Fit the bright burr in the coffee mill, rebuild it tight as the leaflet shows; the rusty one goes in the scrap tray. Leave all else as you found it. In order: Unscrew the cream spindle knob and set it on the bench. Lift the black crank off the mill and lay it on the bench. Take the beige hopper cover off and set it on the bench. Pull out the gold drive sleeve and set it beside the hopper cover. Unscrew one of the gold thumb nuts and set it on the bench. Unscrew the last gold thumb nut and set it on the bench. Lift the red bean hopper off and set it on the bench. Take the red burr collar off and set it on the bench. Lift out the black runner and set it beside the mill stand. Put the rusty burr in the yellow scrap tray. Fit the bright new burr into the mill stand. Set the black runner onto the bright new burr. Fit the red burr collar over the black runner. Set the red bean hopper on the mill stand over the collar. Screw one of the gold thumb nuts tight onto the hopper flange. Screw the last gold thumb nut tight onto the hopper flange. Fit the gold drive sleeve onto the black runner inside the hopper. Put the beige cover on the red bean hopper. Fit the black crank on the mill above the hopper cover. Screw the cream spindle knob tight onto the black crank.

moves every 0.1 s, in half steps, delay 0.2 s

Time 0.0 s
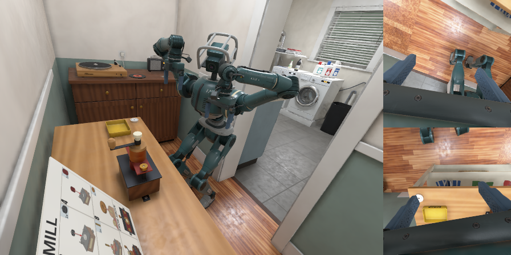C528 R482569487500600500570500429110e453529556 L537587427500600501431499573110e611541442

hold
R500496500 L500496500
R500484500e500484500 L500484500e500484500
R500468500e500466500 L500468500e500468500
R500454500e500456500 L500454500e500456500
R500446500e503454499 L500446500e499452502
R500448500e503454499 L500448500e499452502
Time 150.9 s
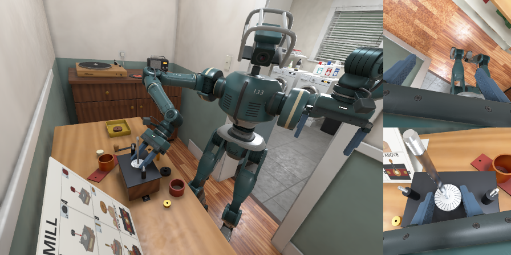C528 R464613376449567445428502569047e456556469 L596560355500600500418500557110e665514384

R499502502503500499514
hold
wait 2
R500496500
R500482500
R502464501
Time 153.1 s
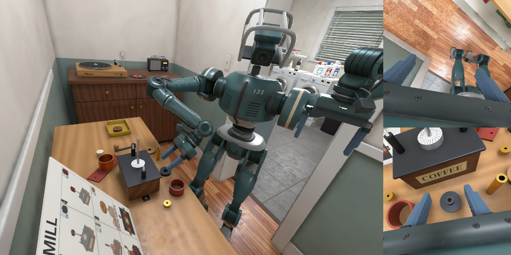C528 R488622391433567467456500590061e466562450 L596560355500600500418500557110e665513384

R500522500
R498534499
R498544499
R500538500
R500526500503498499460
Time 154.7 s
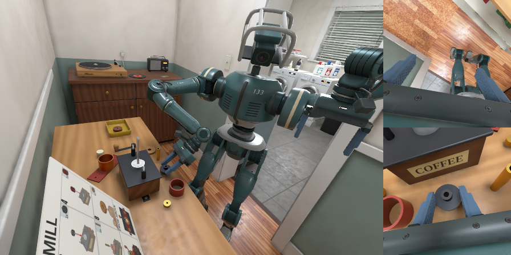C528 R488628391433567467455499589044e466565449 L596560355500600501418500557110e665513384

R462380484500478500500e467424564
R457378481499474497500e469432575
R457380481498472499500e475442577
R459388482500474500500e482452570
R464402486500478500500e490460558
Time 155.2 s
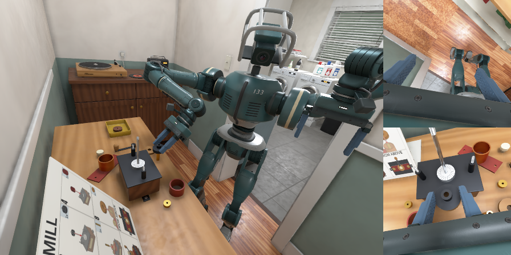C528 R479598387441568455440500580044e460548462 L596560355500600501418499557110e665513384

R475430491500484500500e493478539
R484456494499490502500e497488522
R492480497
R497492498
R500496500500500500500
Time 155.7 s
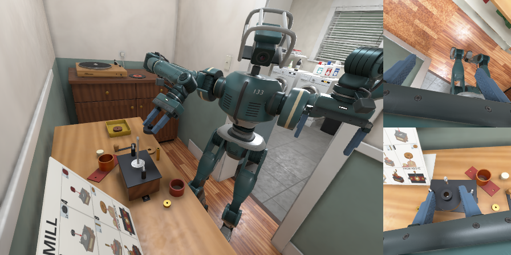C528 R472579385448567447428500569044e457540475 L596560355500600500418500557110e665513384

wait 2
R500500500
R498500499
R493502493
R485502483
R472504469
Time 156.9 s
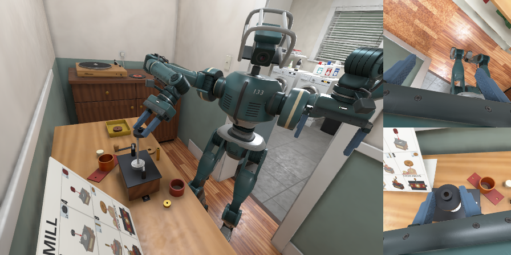C528 R465580377449567447428500569044e457541473 L596560355500600500418500557110e665514384

hold
hold
hold
R497506498
R495512497
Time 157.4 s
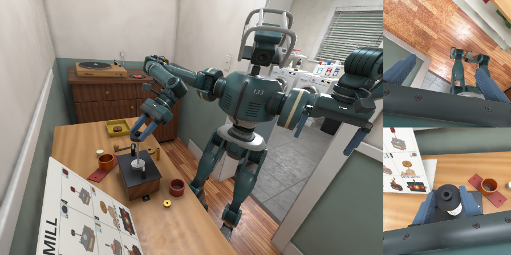C528 R464582376449567446428500569044e457543472 L596560355500600500418500557110e665514384

R503512499
R509508501
R503506507
R496508509
R496506499
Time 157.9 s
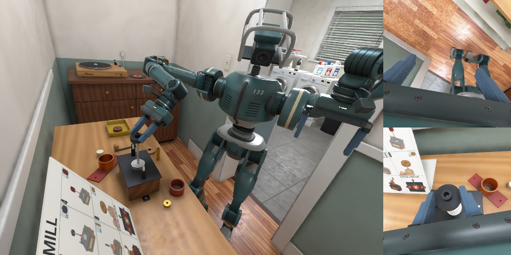C528 R464584376448567446428500570044e457544472 L596560355500600500418500557110e665514384

R498506492
R502506494
R502506501
hold
hold
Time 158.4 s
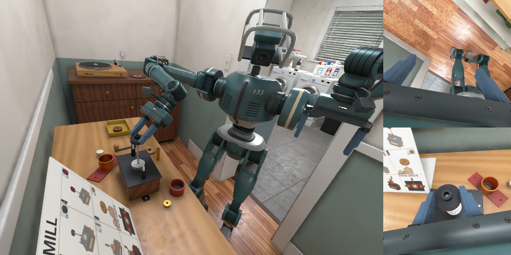C528 R464586376449567447428500570044e457544471 L596560355500600500418500557110e665514384

hold
R501510503e500500500
R501526503e499502502
R500544500
R500558500
R502564501
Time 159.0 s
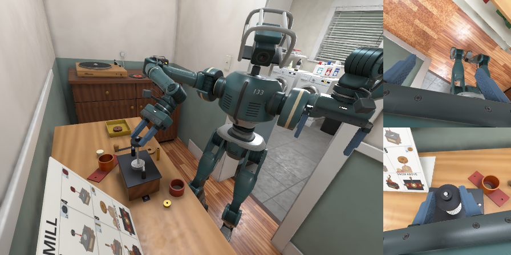C528 R464589376449567446428501569044e456545472 L596560355500600500418500557110e665513384

R502564501
R502560501
R502550501
R502536501
R502524501
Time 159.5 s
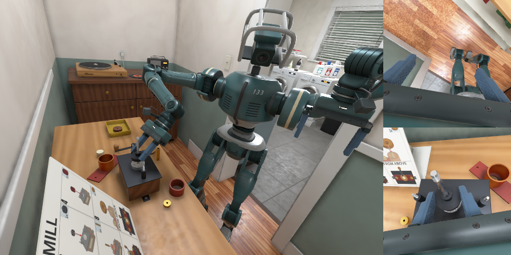C528 R464605376449567446428501570044e456553470 L596560355500600501418500557110e665514384

hold
hold
hold
R500500500500500500500
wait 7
R500500500500500500517
hold
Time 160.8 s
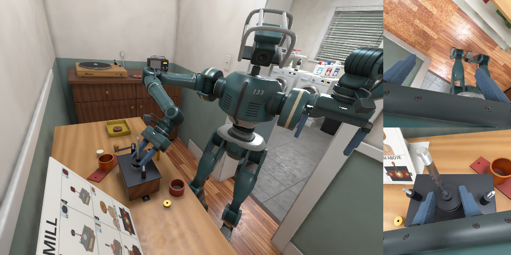C528 R464610376448566446428500570044e456556469 L596560355500600501418500557110e665514384

hold
hold
hold
R500492500501500498500
R500480500
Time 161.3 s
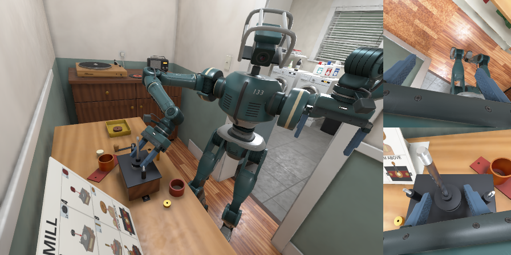C528 R464610376448566446428500570061e456556469 L596560355500600500418500557110e665514384

R500456500
R500432500
R500414500
R500410500e504456508
R503406499e506450509
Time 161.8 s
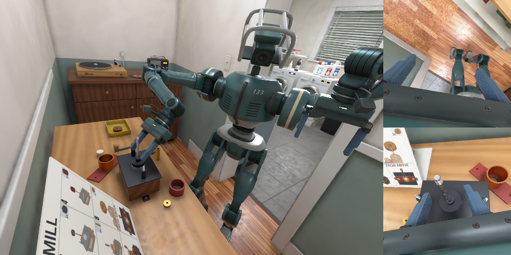C528 R464599376449567446428501569061e456552470 L596560355500600501418500557110e665514384

R507402497
R523410494
R545428489501500498511
R559466487
R559510487500500500500
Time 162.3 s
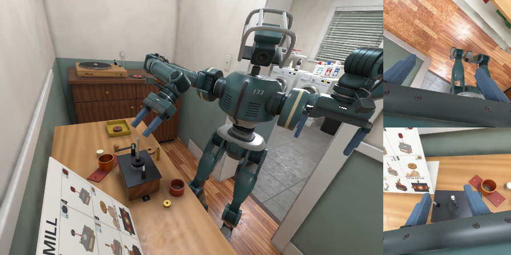C528 R467575375449567446428501569061e458541471 L596560355500600500418500557110e665514384

R554546488
R543562490e512516465
R544578491e514522461
R553592489499500502500
R558604488
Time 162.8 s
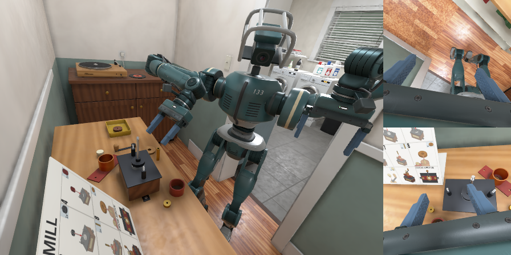C528 R481582372449567446428501569072e462540461 L596560355500600500418500557110e665514384

R563612489
R561610488
R555600489502498501500e536548447
R543578493
R529552496
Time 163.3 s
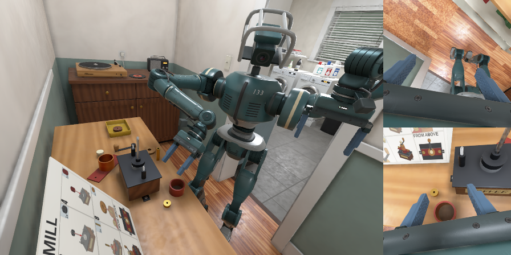C528 R497610369449567447428500570072e468553447 L596560355500600500418500557110e665514384

R514528497
hold
hold
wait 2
R500510500
R500524500
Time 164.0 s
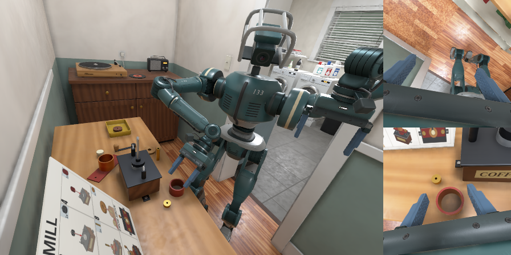C528 R502620368449567447428500569072e473559441 L596560355500600500418500557110e665514384

R500540500
R500548500
R500542500
R500528500498500499460
R500514500498500499460
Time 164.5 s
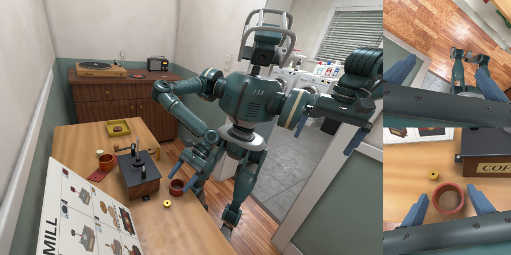C528 R502627368449567447428500569072e474564440 L596560355500600501418500557110e665514384

R500506500500500500460
R500500500500500500460
R500500500500500500490
R500500500500500500490
R500498500500500500490
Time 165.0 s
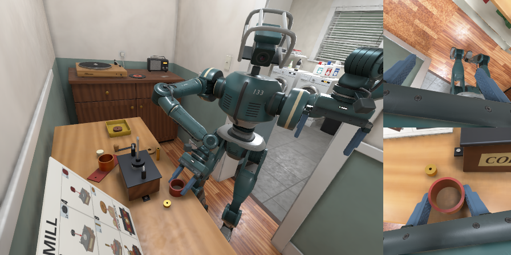C528 R502631368449567446428500569058e474566440 L596560355500600500418500557110e665514384

R500486500
R500468500
R496436499e492458504
R492412502e491442511
R476392503
R461388508
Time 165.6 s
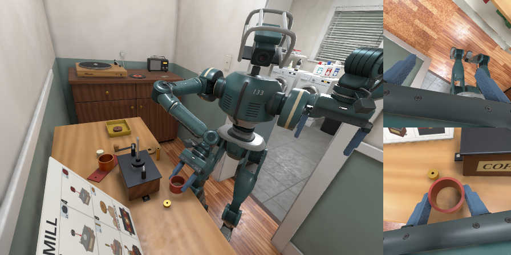C528 R502624368449567446428500569058e473562441 L596560355500600501418500557110e665513384

R445386511
R436388513
R431388514500502500500e473442562
R431390514
R425398515
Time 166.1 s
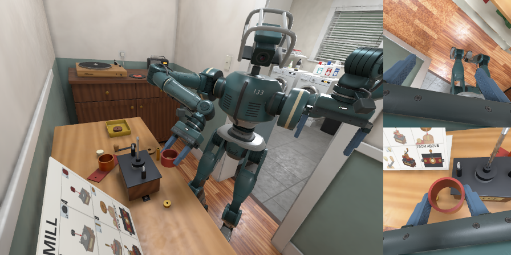C528 R491595370449567446428500569058e466546452 L596560355500600501418499557110e665514384

R422414515
R422446515
R430482515500500500500
R450520510
R472546506
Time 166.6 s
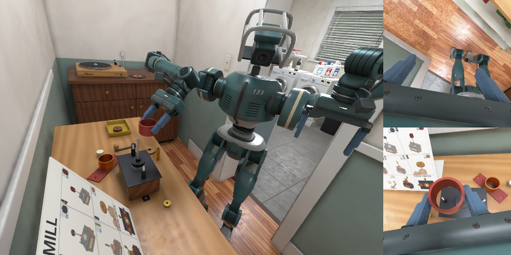C528 R471572374449567446428500569058e460538468 L596560355500600501418499557110e665514384

R489568502e492524504
R497580501
R499586502
R501584503
R502568501
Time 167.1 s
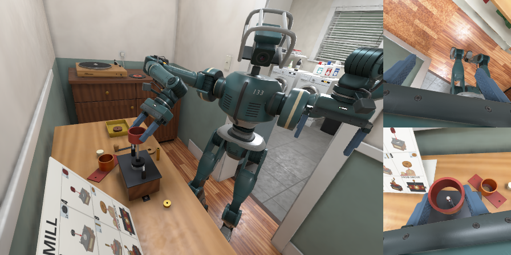C528 R464584376449567446428500569058e457544472 L597560355500600501418499557110e665514384

R502542501
R502518501
R502508501
hold
hold
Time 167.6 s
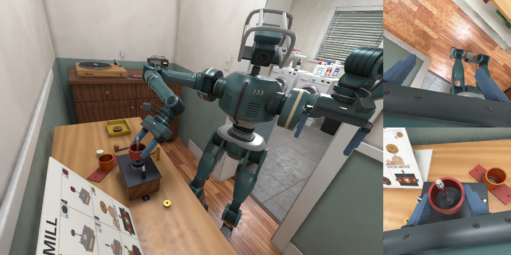C528 R464599376449567446428500569058e456551471 L596560355500600500418500557110e665514384

hold
R500514500
R500530500
R500534500e499508497
R502524501
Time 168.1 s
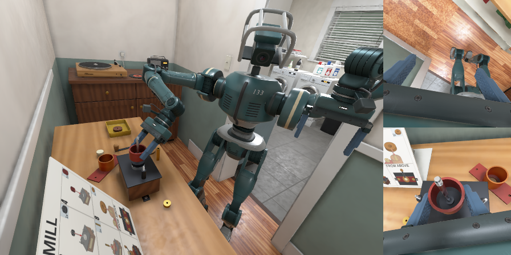C528 R464602376449567446428501569058e456552470 L597560355500600500418500557110e665514384

R502510501
R502504501
hold
R500500500
R500502500
R500512500
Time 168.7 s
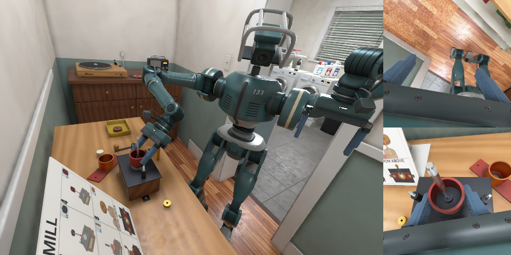C528 R464606376449567446428501569058e456554470 L596560355500600501418500557110e665514384

R500522500
R500524500
R502520501
R502512501
hold
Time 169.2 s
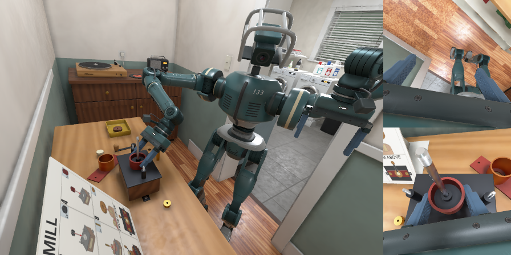C528 R464611376449567446428501569058e456556469 L596560355500600501418500557110e665514384

hold
R500502500500500500514
hold
hold
hold
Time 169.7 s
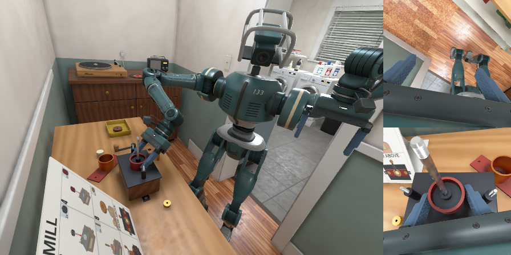C528 R464612376448567446428500570067e456557469 L596560355500600500418500557110e665514384

R500496500
R500486500
R500470500
R500446500
R500426500e501462510
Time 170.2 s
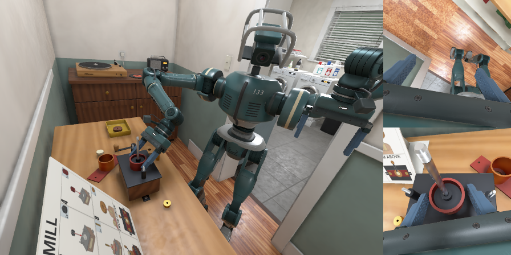C528 R464610376448567446428501570072e456556469 L596560355500600501418500557110e665514384

R498412499e502454511
R498410499501500498500e503458509
R497408501502502497500e506460506
R491410503503508495500e508460503
R474414509509520489500e513456494
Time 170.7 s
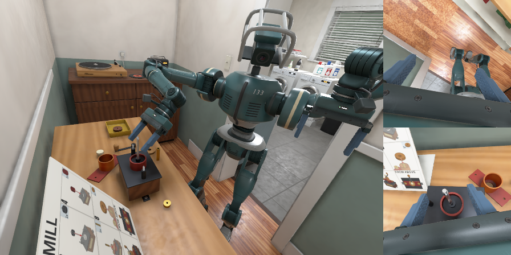C528 R464589376449567446428501569072e456547471 L596560355500600500418500557110e665514384

R457426517515532481500
R448470523521542473500
R443516527521548468500
R446550524518546469500
R450566522513542470500
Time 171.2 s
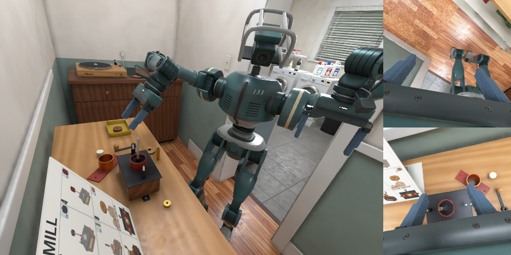C528 R454574380450581469448501586072e459538469 L597560355500600500418500557110e665514384

R452584521511542469500
R451596523508544467500
R447606522506548463500
R445606521504548462500
R449602519500546464500
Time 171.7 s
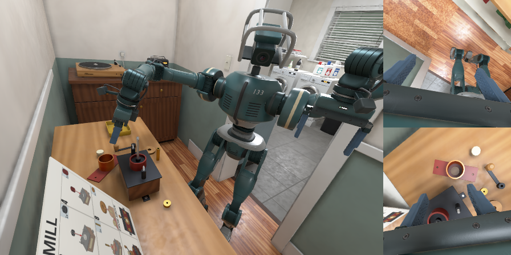C528 R441594386471596495486501599072e459546464 L597560355500600500418500557110e665514384

R457586514498540470500
R468562512497530479500
R481536507497518486500
R491516503
R496504499498502499500
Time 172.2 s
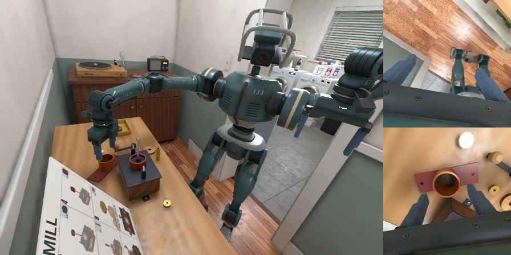C528 R430616390498600501522500598072e460560459 L596560355500600500418500557110e665514384

hold
hold
R500512500
R500524500
R500538500
R500546500
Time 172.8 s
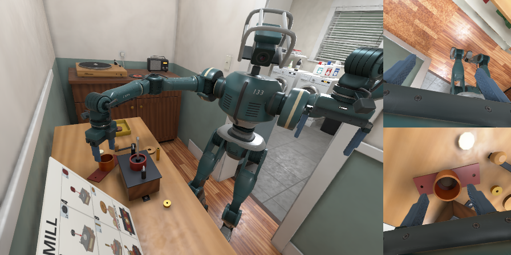C528 R429618390500600500524500597072e460561458 L597560355500600500418499557110e665514384

R500542500
R500528500500500500460
R501514498500500500460
R500504500500500500460
R498498499500500500460
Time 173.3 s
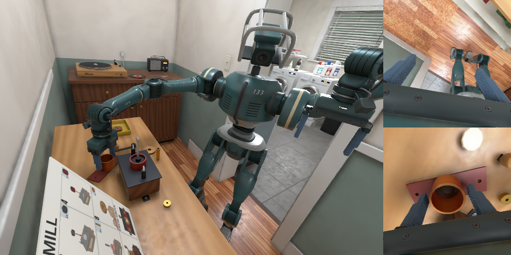C528 R429628390500600500524500597072e461566458 L596560355500600501418500557110e665514384

R498498499500500500490
R500500500500500500490
R500496500502500501490
R500482500
R500462500
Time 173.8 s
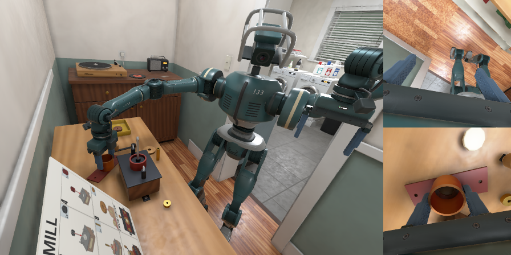C528 R429629389500600499524501597058e461566457 L596560355500600500418500557110e665514384

R503428499
R507398497498496499500
R520380492498488499500
R532376488500480500500
R551378481500470500500
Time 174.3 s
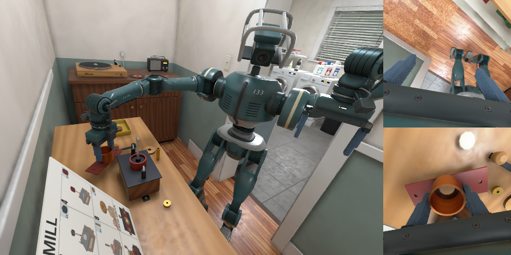C528 R429615389500600500523500597058e460560458 L596560355500600501418500557110e665514384

R566382477500460500500
R577384472500454500500
R579388471500452500500
R585404470501448498500
R588426470501446498500
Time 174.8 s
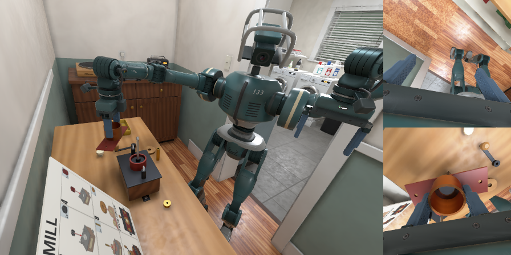C528 R443584385499600500493500600058e464546455 L596560355500600501418500557110e665514384

R575468473500452500500
R557508480498464499500e506498494
R531542489499480497500
R512562496501492498500
R501580498
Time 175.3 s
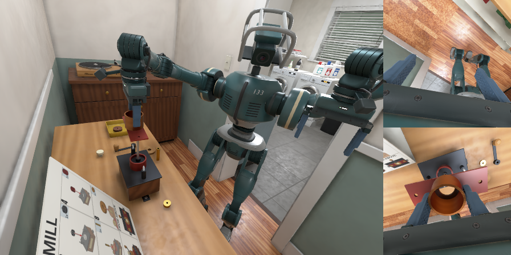C528 R463571377499600500451500587058e470538449 L597560355500600501418500557110e665514384

R500588500
R499570502
R502544501
R502520501
R500506500
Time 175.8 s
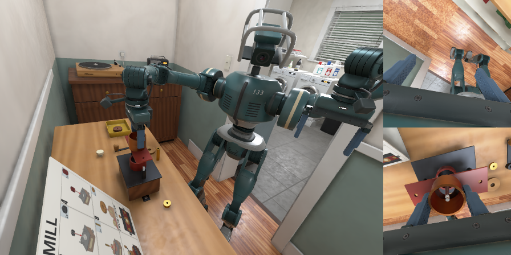C528 R465590377500600500448500586058e466548451 L596560355500600501418500557110e665514384

hold
R500498500
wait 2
R502508501499498502500
R503516502497498501500
R503520502
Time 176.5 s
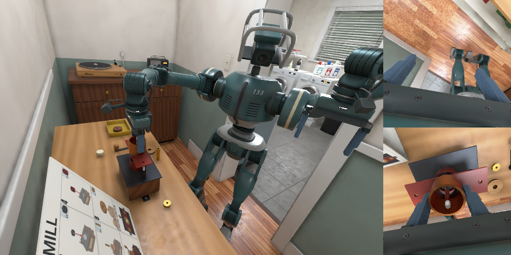C528 R465593377500600500448500586058e466549451 L596560355500600501418500557110e665514384

R500512500
R500506500
hold
hold
hold
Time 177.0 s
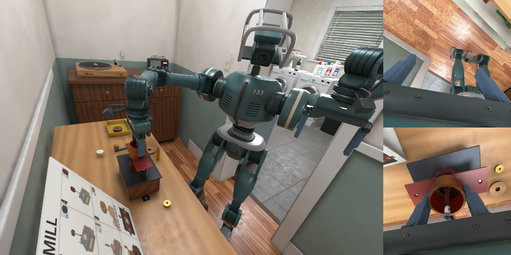C528 R465597377500600499448501585058e464551452 L596560355500600501418500557110e665514384

R500506500
R498514499
R498518499
R500514500
hold
hold
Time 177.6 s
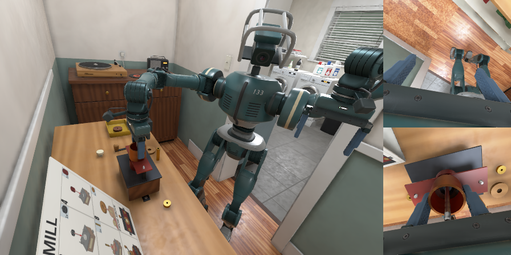C528 R465600377500600499448501585058e464553452 L596560355500600501418500557110e665514384

hold
R500498500
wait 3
R500500500500500500513
hold
hold
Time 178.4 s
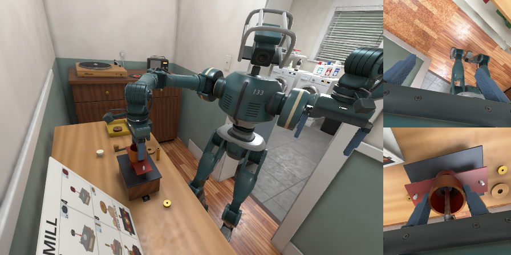C528 R465601377500600499448501585058e464553452 L596560355500600501418500557110e665514384

hold
R500500500
R500490500
R500476500
R500450500
R500428500
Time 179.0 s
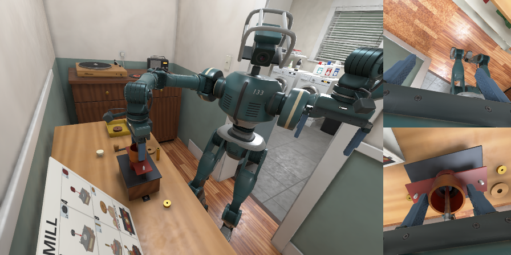C528 R465600377500600499448501585071e464553452 L596560355500600501418500557110e665514384

R498412506500498500500
R493410517500496500500
R481436547500488500500
R466472580501482498463
R454508604501478498500
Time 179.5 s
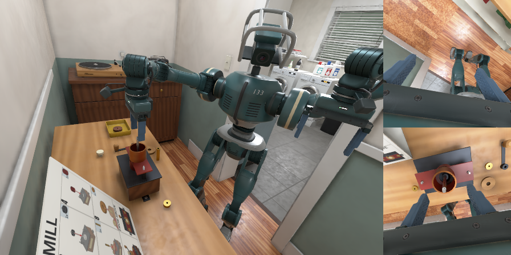C528 R464580379500600499446501584071e466544452 L597560355500600501418499557110e665514384

R452530612503474499500
R457554604503476499500
R463574588501480498500
R472590568501484498500
R479598549502488501500
